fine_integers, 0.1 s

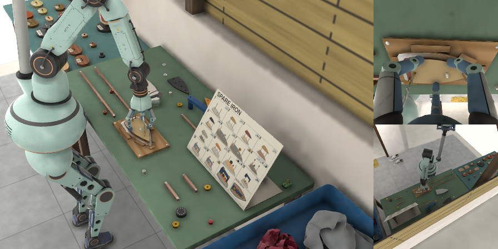R 253 -245 47, -2 -3 -100, -46 -89 3, 68, tips 0 -36 146, 24 21 147, -50 30 148. Base. Camera -342 -1620 1246, 40 67 -63, 86 -51 0
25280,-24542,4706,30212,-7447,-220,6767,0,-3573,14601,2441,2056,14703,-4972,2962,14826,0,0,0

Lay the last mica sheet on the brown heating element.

25333,-24457,4206,30209,-7452,-199,5286,0,-2933,14438,1389,2572,14419,-2313,1343,14455,4,1,0
